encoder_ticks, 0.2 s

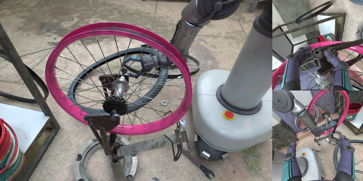R joints 132 53 25 125 23 -21 -15, 301 -89 674, 18 87 -47, 93 -31 -22, 83, tips 0 -50 96, 8 49 97, -8 49 97. L joints 79 -9 9 68 21 66 -36, 471 121 472, 94 17 -29, -33 31 -89, 25, tips 0 19 96, 8 -17 97, -8 -18 97. Torso joints 18. Camera 360 595 877, 11 -68 -73, -99 -15 -1
3555,2656,2328,3468,2305,1807,1873,83,0,-50,96,8,49,97,-8,49,97,2946,1943,2155,2817,2291,2800,1636,25,0,19,96,8,-17,97,-8,-18,97,18

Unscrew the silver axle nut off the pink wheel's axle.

3555,2656,2328,3468,2305,1807,1873,83,0,-50,96,8,49,97,-8,49,97,3061,1961,2185,2889,2407,2590,1518,25,0,19,96,8,-17,97,-8,-17,97,18
